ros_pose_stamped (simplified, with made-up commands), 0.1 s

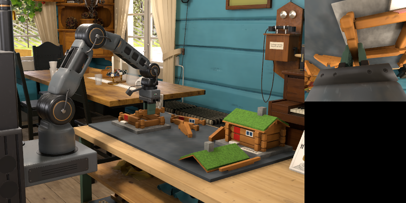R 520 34 98, -1 0 -100, -1 100 0, 17. Base. Camera -503 -1430 487, 57 80 -19, 82 -58 0
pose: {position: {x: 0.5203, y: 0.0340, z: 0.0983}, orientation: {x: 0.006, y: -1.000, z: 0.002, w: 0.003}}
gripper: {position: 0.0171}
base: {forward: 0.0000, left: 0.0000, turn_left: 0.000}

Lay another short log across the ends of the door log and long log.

pose: {position: {x: 0.5211, y: 0.0335, z: 0.0942}, orientation: {x: -0.003, y: -1.000, z: 0.001, w: 0.002}}
gripper: {position: 0.0002}
base: {forward: 0.0002, left: 0.0000, turn_left: 0.000}
